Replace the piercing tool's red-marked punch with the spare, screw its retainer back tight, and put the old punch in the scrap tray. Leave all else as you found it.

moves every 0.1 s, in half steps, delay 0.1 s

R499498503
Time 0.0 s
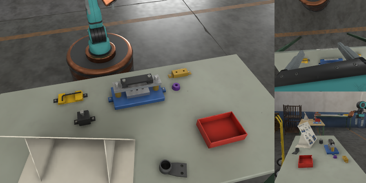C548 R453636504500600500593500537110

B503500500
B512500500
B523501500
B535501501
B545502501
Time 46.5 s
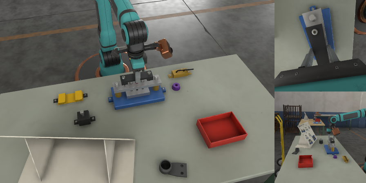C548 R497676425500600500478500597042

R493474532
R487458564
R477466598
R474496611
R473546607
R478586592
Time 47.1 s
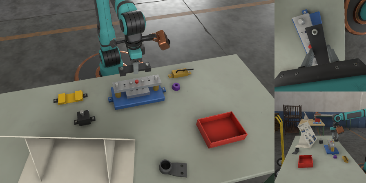C548 R494672438500600500478500597042

R482608579
R485614568
R489602551
R492586533
R496558516
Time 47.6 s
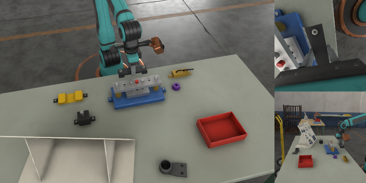C548 R491693453500600500478500597042

R497536507
R498520504
R498514501
hold
hold
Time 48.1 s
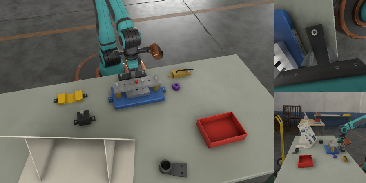C548 R490702455500600500478500597042

hold
R499494503
hold
hold
R498498501500500500516
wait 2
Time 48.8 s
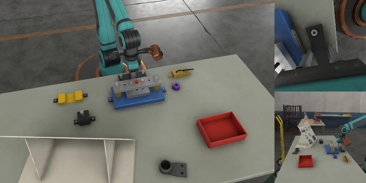C548 R490703455500600500478500597058

hold
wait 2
R501478502
R502454499
R503422486
R507402473
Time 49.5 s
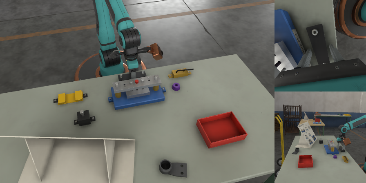C548 R490701455500600500478500597058

R509390457
R512388446500500500470
R513392441
R515402432
R520432416
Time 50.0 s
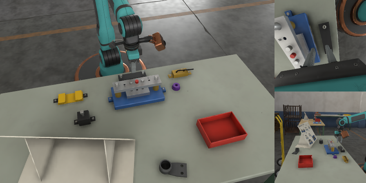C548 R492680447500600500478500598027

R524462400
R523496402
R518516417
R511516449
hold
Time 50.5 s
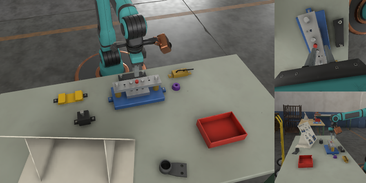C548 R496673429500600500478500597028

R502502492
hold
hold
R499518503
R499534503
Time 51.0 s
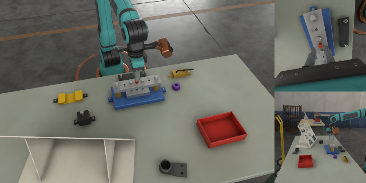C548 R497674425500600500478500597028

R499544503
R501538502
R501524502
hold
hold
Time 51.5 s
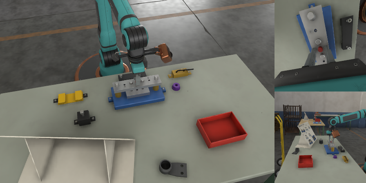C548 R497682425500600500478500597028

R499500503500500500481
hold
R498498501
hold
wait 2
R499480503
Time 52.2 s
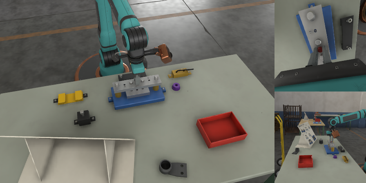C548 R497682425500600500478500597015

R499460503
R499444503
R499438503
R500434500
R504430500501500497500
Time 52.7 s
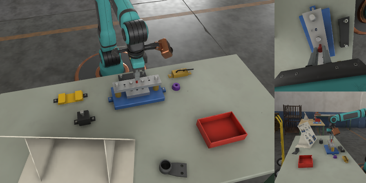C548 R497674425500600500478500597015

R527422486500500493500
R554422473503500489500
R586440453503500486500
R610466439504500484500
R625490432504500484500
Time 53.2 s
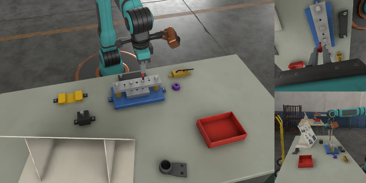C548 R506660420506600501478500597015

R630506429503500482500
R630516429503500482500
R628524430503500482500
R628528430503500482500
R628530430503500482500
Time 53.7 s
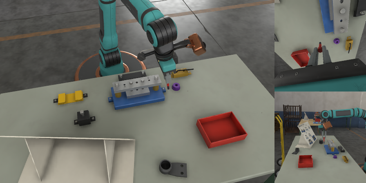C548 R531662406517598504478500597015

R630530429503500482500
R630532429503500482500
R630532429503500482500
R630532429503500482500
R627530428503500482500
